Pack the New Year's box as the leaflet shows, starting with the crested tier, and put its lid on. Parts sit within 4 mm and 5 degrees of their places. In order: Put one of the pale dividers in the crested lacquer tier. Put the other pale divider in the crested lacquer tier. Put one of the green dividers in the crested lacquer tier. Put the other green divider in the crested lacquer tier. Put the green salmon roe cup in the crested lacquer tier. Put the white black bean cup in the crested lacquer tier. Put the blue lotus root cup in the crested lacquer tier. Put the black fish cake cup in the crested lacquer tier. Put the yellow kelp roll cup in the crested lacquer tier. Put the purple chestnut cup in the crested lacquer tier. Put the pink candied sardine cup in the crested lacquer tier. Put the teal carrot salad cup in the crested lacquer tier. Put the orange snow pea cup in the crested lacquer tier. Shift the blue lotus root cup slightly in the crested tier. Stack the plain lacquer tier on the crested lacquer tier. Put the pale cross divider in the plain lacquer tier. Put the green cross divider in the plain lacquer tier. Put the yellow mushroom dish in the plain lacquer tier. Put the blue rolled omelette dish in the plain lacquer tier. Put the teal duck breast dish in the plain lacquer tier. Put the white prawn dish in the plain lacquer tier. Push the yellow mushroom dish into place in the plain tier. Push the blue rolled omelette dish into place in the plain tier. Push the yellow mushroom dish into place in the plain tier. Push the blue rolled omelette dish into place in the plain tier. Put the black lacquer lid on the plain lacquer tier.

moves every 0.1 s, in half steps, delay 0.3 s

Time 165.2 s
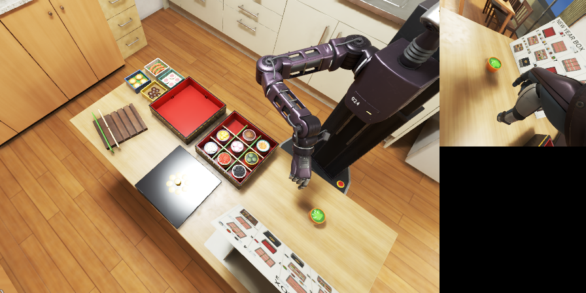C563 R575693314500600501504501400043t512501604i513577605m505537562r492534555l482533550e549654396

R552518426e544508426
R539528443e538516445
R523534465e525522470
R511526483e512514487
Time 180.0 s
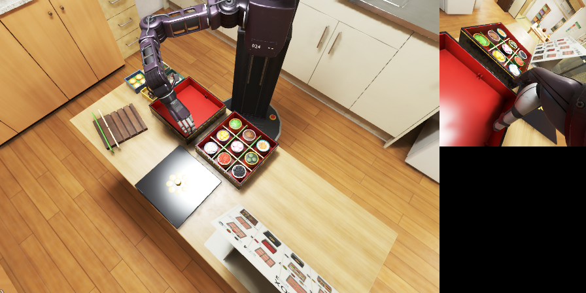C563 R468696377500600500575500434080t513489603i517588605m503590605r490590602l477586587e437652455

R498498502500508502500t500502501i500498501m500498500r500498500l500498501
R494496501502516502500t500512501i500488501m500488500r500488500l500489505
R492494502503524504500l500489505
R488494502505530505500t500511501i500490500m500488500r500489499l500488503
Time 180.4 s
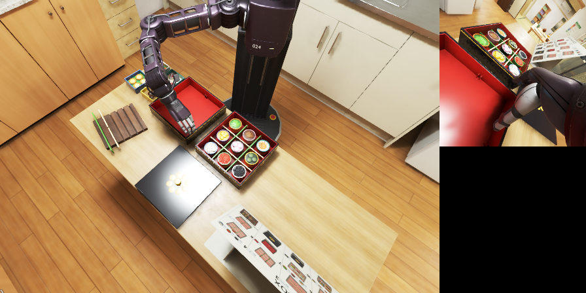C563 R468696377499600500574501432080t513490603i517587605m503589605r490589602l477585587e437652455

R487492505505536505500t500506499i500491499m500488500r500489500l500488501
R485492505507540505500t500506499i500491500m500488500r500488500l500490500
R484494503507540505500t500509500i500490500m500488500r500488500l500498499
R484494503507538503500t500511500i500495500m500495500r500495500l500498499
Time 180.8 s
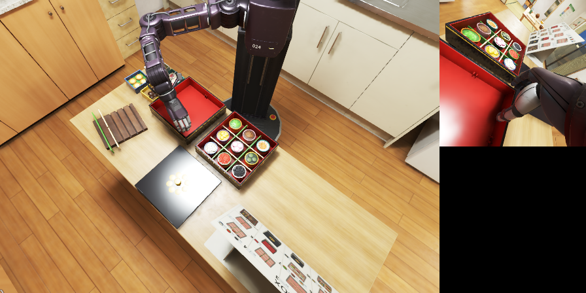C563 R465695377497600504558505419058t513503605i517573606m503574605r490575602l477569592e437651458

R484492503507538503500t500510500i500495500m500495500r500495500l500498500
R484492503509540502500t500501499i500496499
R484492503509540502500t501514497i500488498m500492499r500497500
R486494503509540502500t500506499i500497499m500498499
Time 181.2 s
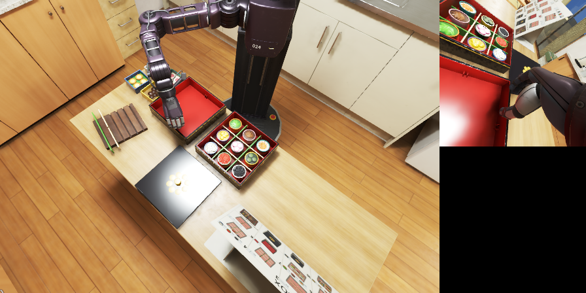C563 R461693378497599510533510406037t513514605i517564606m503564605r490564602l477564592e436649459

R484492503509540502500t501520495i500491498m500495498
R484492503508538500500t499496501i500505501m500503500
R484492503508538500500
R484494503508540498500m500503501
